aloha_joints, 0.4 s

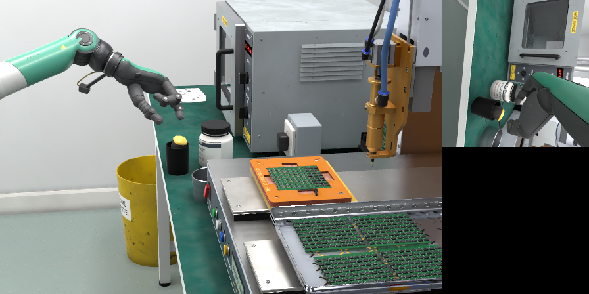R joints -29 -10 113 -46 -60 -17, 567 74 137, 43 -71 -57, 84 54 -4, 26, tips 21 26 153, 22 90 155, 9 54 92. Camera 446 -1619 702, 14 92 -36, 99 -14 0
[-0.510, -0.181, 1.978, -0.800, -1.048, -0.292, 0.22, 0.021, 0.026, 0.153, 0.022, 0.090, 0.155, 0.009, 0.054, 0.092]

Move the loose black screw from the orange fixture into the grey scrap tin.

[-0.512, -0.179, 1.980, -0.801, -1.055, -0.293, 0.30, 0.021, 0.016, 0.155, 0.021, 0.101, 0.157, 0.009, 0.054, 0.092]
